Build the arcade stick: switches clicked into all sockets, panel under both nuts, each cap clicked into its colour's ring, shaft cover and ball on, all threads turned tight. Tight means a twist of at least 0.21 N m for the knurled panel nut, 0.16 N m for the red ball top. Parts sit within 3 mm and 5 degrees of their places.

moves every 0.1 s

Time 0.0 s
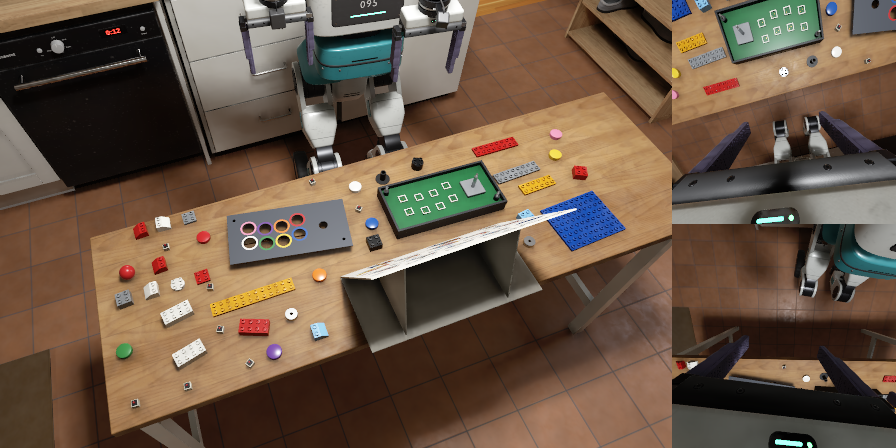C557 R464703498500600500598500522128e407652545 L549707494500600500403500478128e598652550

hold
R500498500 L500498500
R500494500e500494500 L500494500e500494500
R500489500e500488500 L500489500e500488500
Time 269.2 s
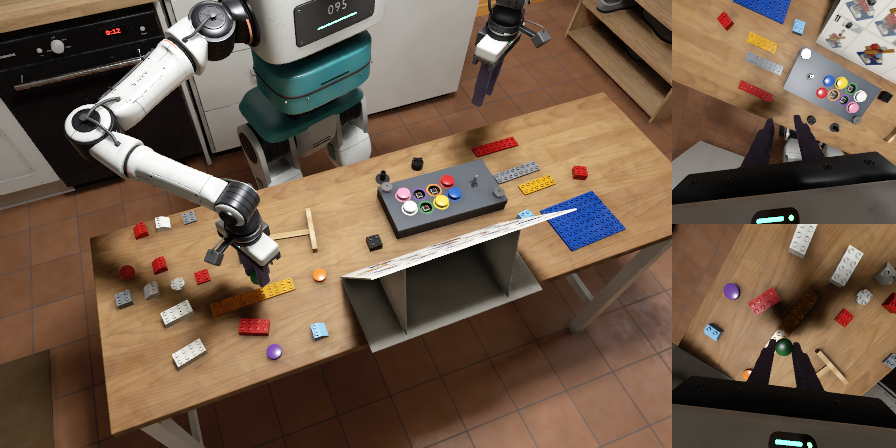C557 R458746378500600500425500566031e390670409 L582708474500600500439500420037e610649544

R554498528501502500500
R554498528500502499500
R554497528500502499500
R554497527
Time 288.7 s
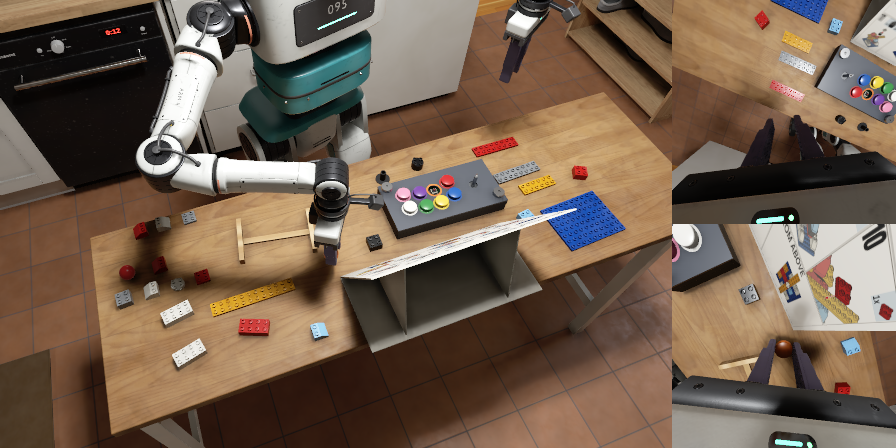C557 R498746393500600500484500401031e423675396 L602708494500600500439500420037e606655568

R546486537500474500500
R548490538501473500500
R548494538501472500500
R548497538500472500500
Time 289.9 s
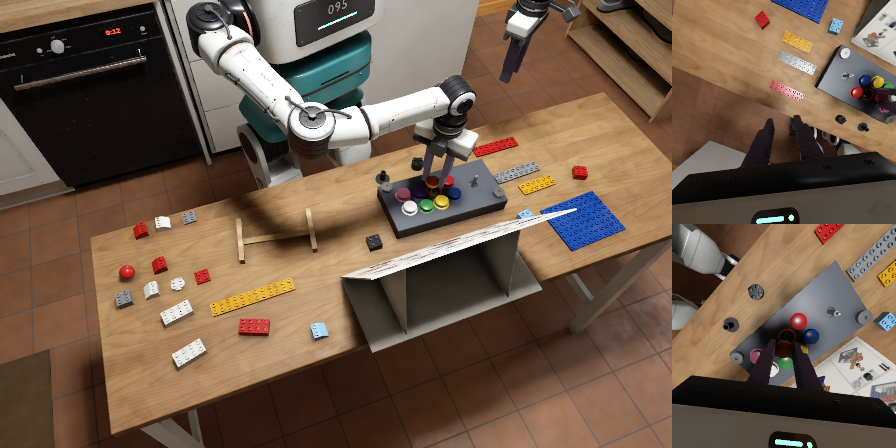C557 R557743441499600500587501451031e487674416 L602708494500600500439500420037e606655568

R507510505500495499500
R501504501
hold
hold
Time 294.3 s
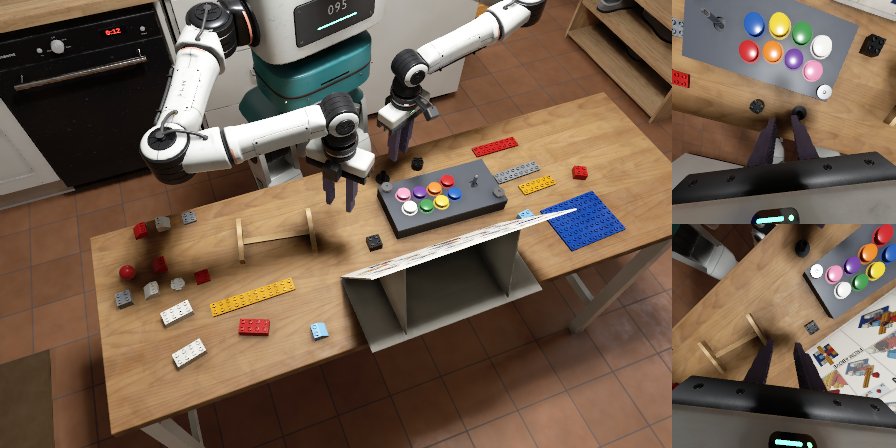C557 R496727411501600500589500455037e423666395 L534746462500600500428501431028e598664498

R455493478 L479523489499502500500
R464499483 L491516494
R477507489 L497507497
R489509494 L500502500500500501500
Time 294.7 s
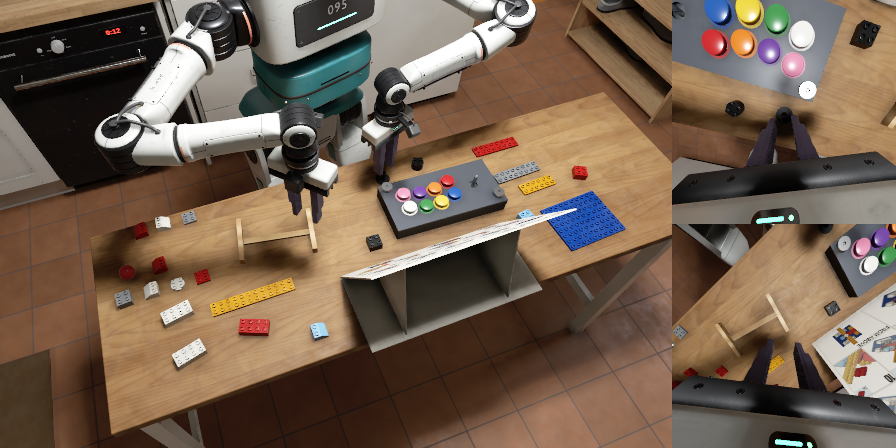C557 R481727403500600500589500455037e406665400 L527753459501600500427500432028e593669492

R496505498
hold
R500500500
hold
L500503499
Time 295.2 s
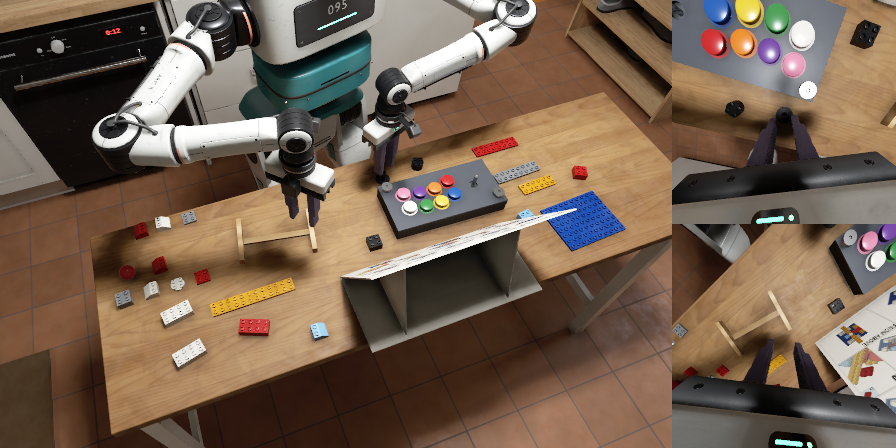C557 R480728403500600500589500455037e405665400 L528753459500600500427500432028e593669492

L500509499
L500512499
L500513499
L500511500
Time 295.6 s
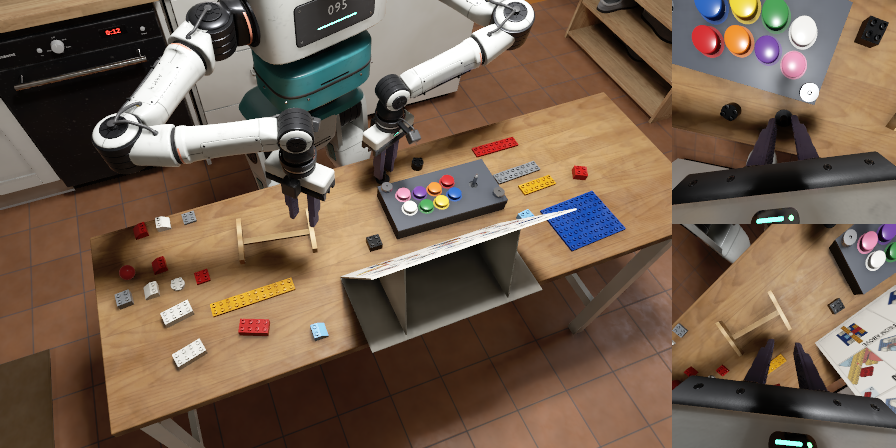C557 R480728403500600500589500455037e405665400 L528757458500600500427500432028e592672492

L500507500
L500504500
hold
hold
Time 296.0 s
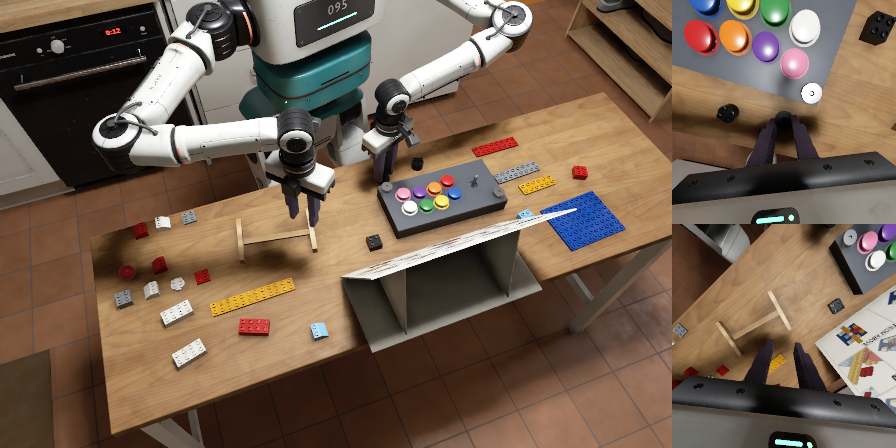C557 R480728403500600500589500455037e405665400 L528760458500600500427500432028e592673492

L500500500500500500472
hold
hold
hold
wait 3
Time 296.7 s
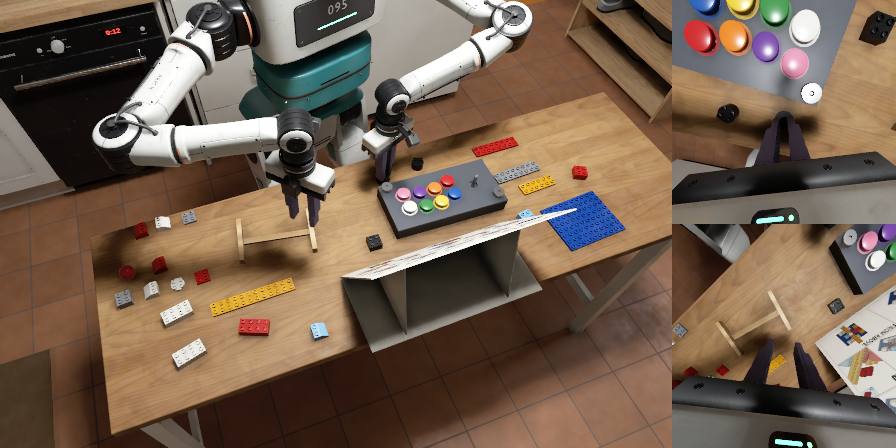C557 R480728403500600500589500455037e405665400 L528760458500600500427500432014e592673492

hold
L500485500
L502470499
L509464498
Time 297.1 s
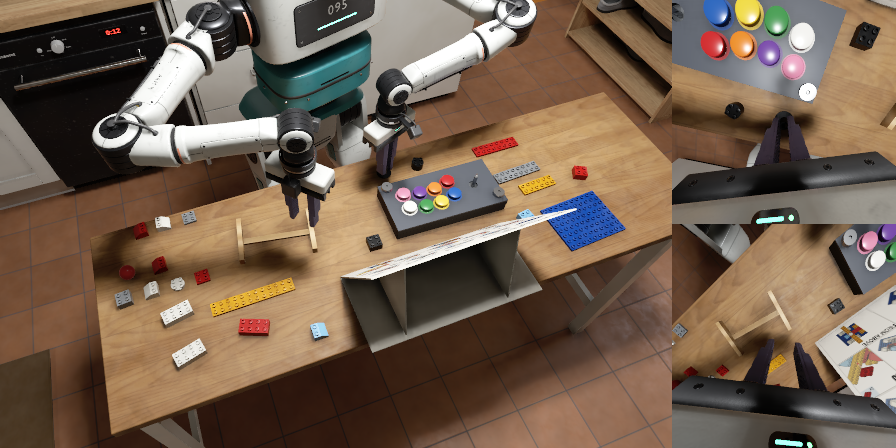C557 R480728403500600500589500455037e405665400 L528751458500600500427500432014e593669492

L518464496
L533470492
L546478489
L553485487
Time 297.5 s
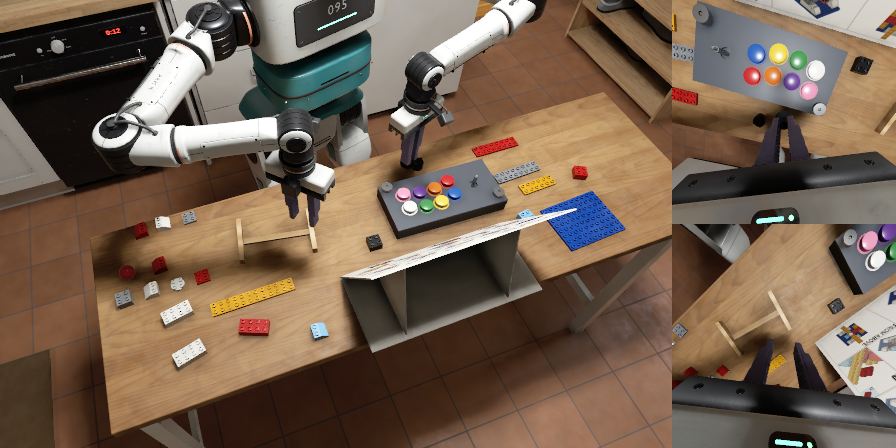C557 R480728403500600500589500455037e405665400 L545739454499600500427500432014e600661501

L556488486
L556489486
L556489486e509491521
L553492487
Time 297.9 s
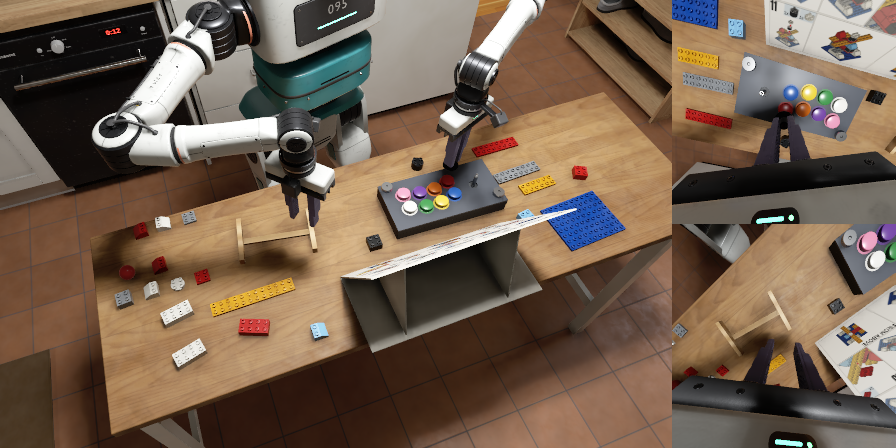C557 R480728403500600500589500455037e405665400 L570734448499600500427499432014e606658513

L547497488
L534505491
L520510495
L509508498
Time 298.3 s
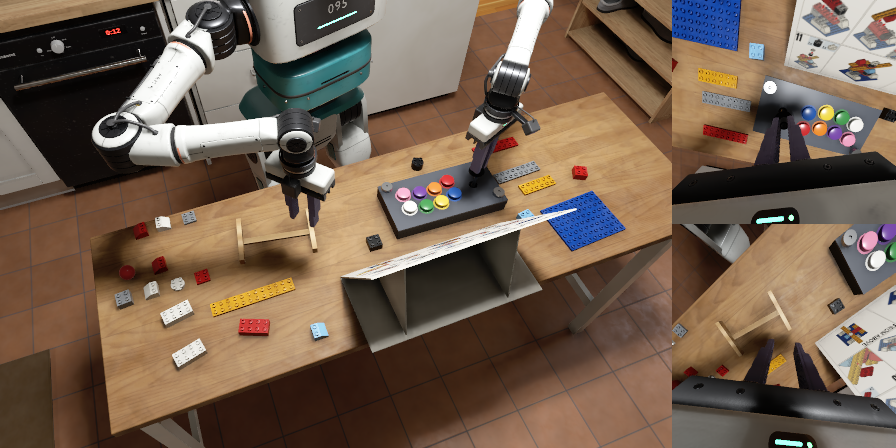C557 R480728403500600500589500455037e405665400 L583736445500600500427500432014e607659515

hold
hold
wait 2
L500502500
L500505500
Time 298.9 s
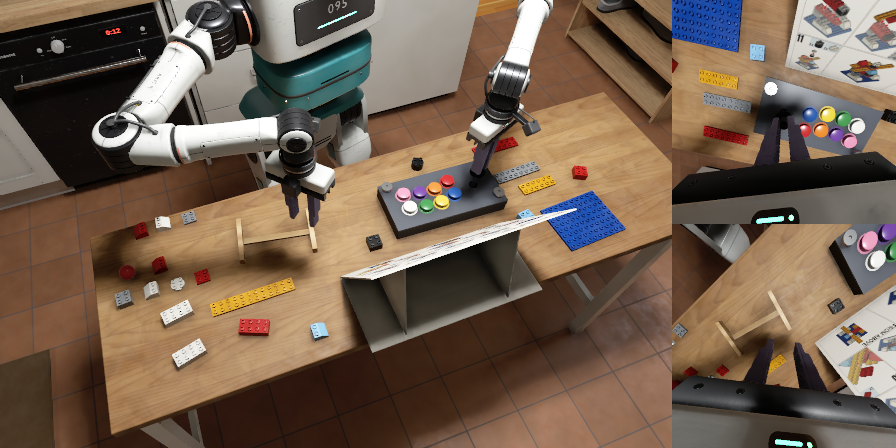C557 R480728403500600500589500455037e405665400 L583737445500600500427500432014e607659515

L500507500
L500508499
L500508500
L500507500
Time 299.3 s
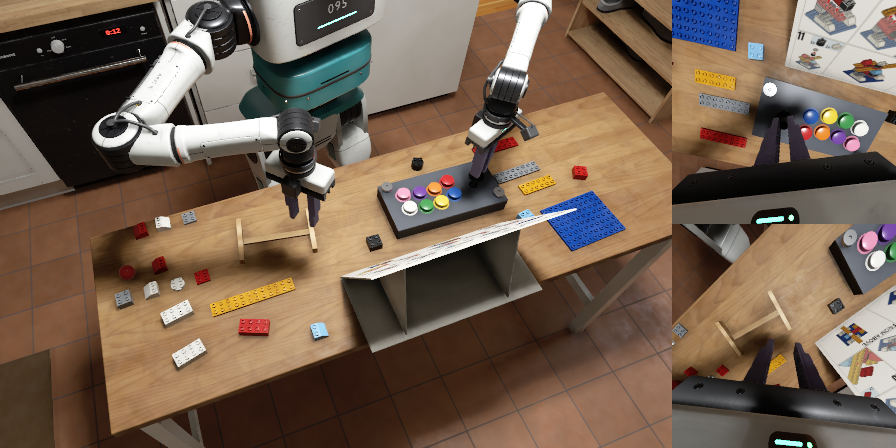C557 R480728403500600500589500455037e405665400 L583740445500600500427500432014e606661515

L500505500
L500503500
hold
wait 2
L501502499
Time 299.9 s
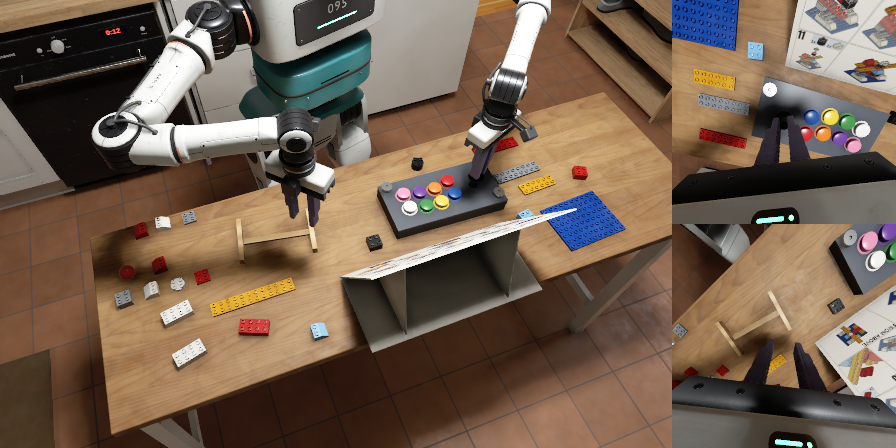C557 R480728403500600500589500455037e405665400 L583741445500600500427500432014e606661515

hold
L501502500
hold
L500502502
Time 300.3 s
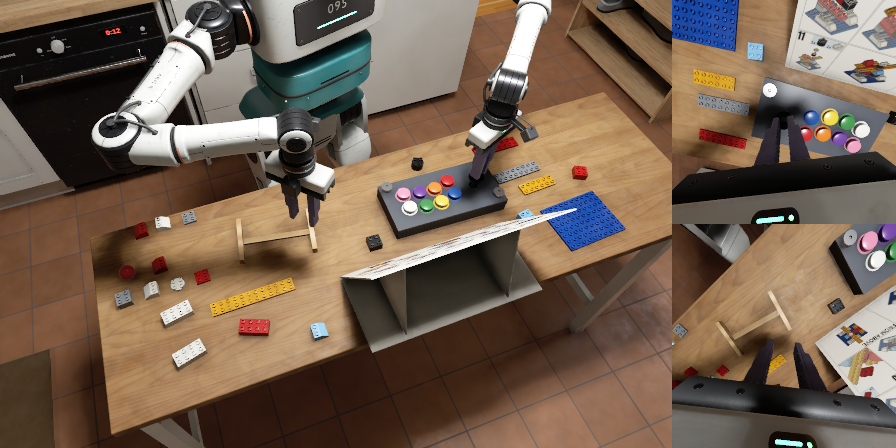C557 R480728403500600500589500455037e405665400 L583741444500600500427500432014e606661515

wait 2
L499502501
hold
L499502500
hold
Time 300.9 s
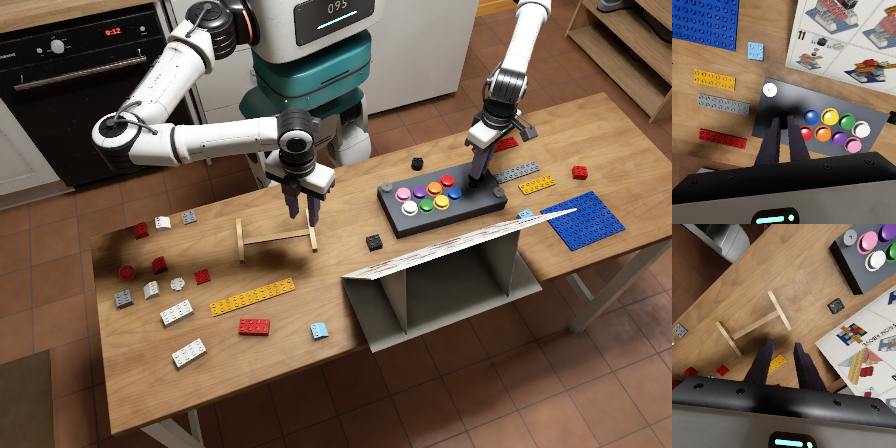C557 R480728403500600500589500455037e405665400 L583741445500600500427500432014e606661515

hold
L500502500
hold
L500503501
L500504501
hold
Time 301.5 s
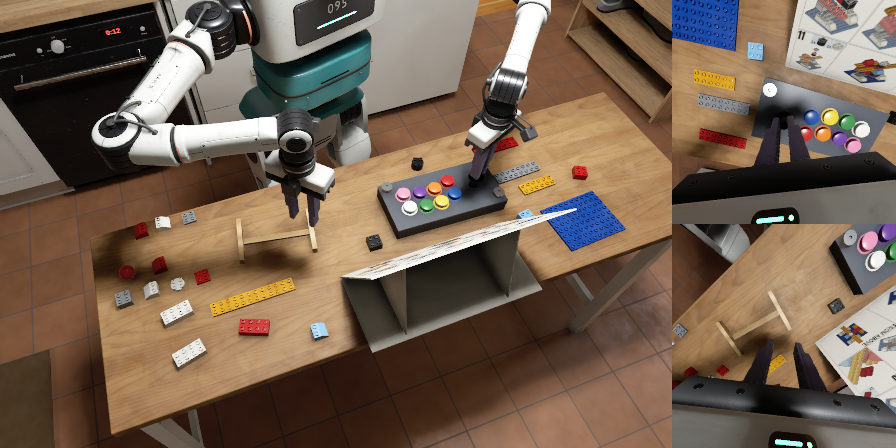C557 R480728403500600500589500455037e405665400 L583741445500600500427500432014e606661515

hold
L500503500
L501502499
hold
L501502501
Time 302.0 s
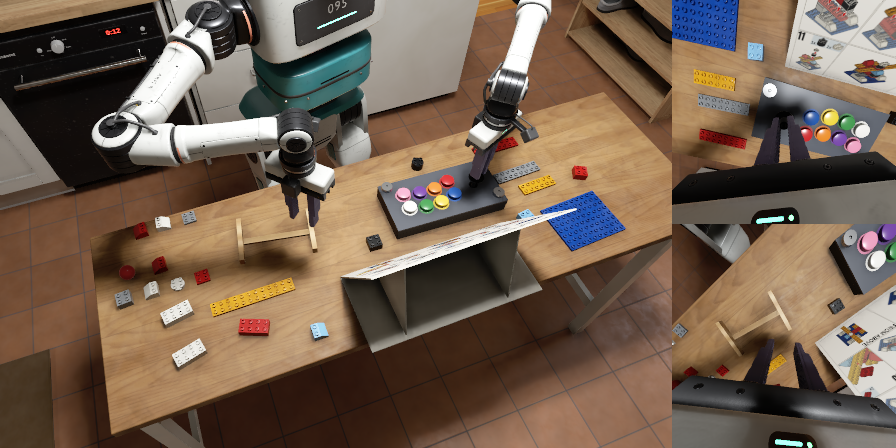C557 R480728403500600500589500455037e405665400 L583741444500600500427500432014e606661515

hold
L501502502
L500502503
L499502502
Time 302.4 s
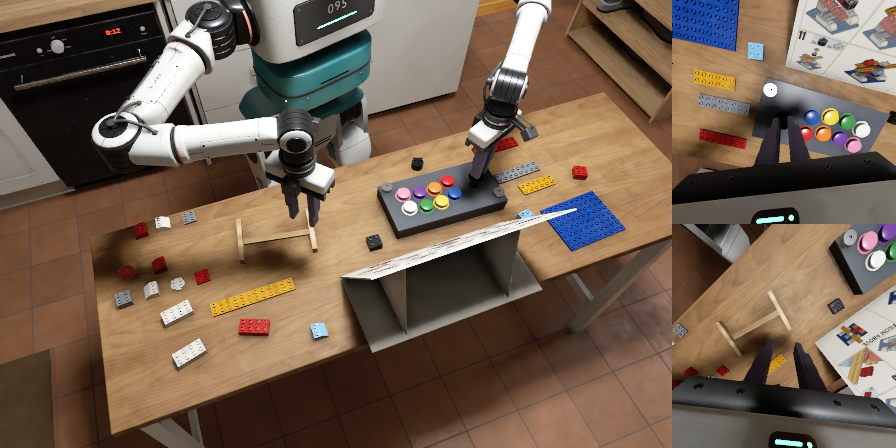C557 R480728403500600500589500455037e405665400 L583741445500600500427500432014e607661515

L498502501
L498500499
hold
L499499498
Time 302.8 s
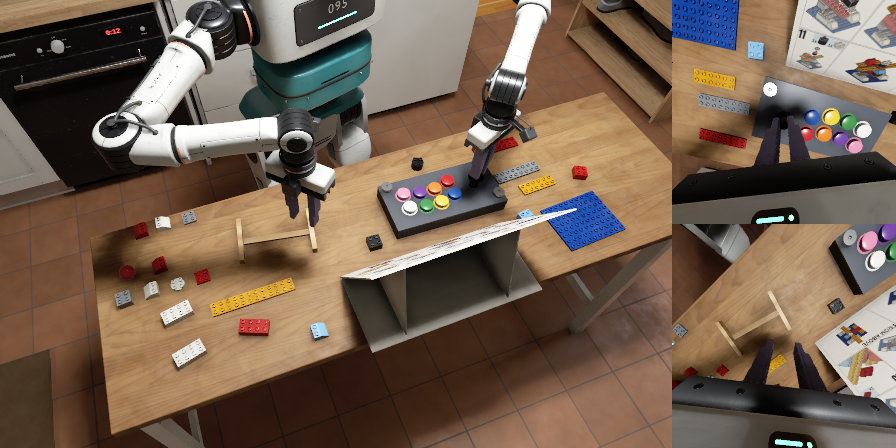C557 R480728403500600500589500455037e405665400 L583741445501600500427501432014e606661515

hold
L500500498
L500501499
L500501500
hold
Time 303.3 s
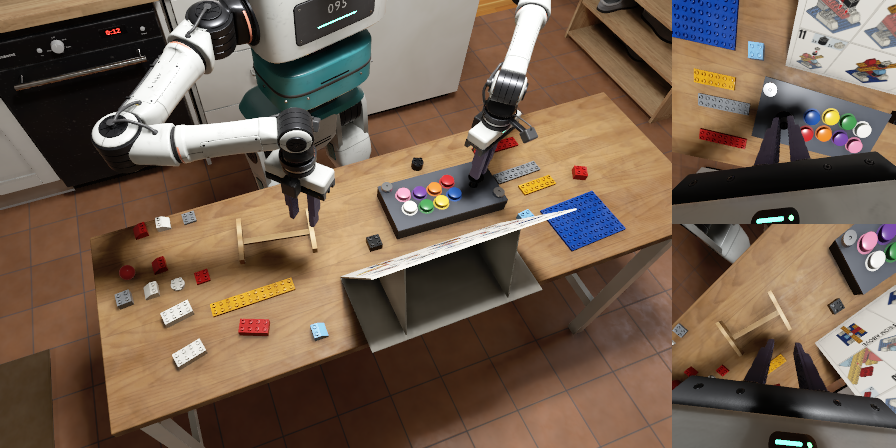C557 R480728403500600500589500455037e405665400 L583741445500600500427500432014e606661515

hold
L500495500
L500488500
L500487500
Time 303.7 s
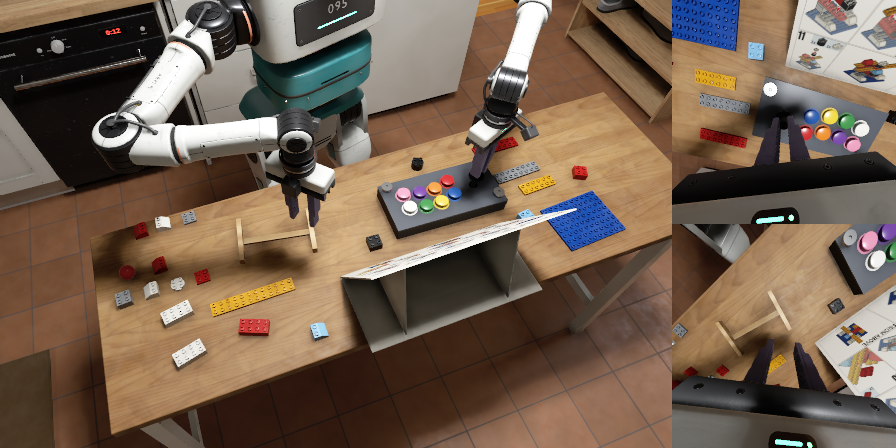C557 R480728403500600500589500455037e405665400 L583739445500600500427500432014e607660515

L500490500
hold
hold
L500500500
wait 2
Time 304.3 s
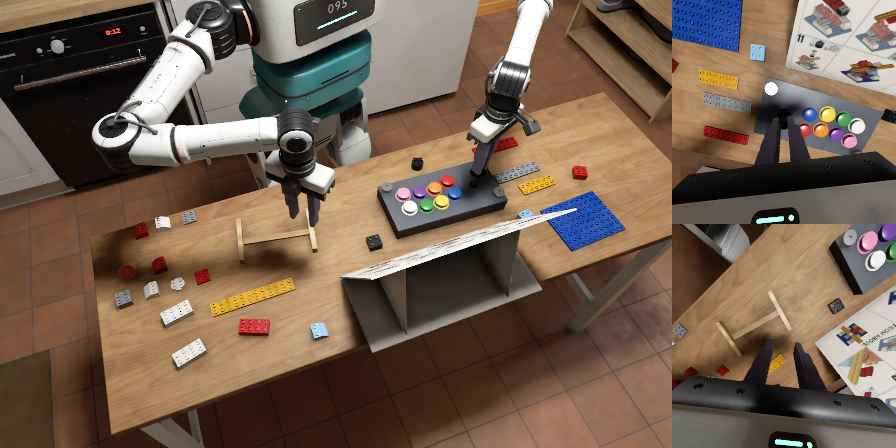C557 R480728403500600500589500455037e405665400 L583736445500600500427500432014e607659515

L500502499
L500505499
L500507499
L500508499
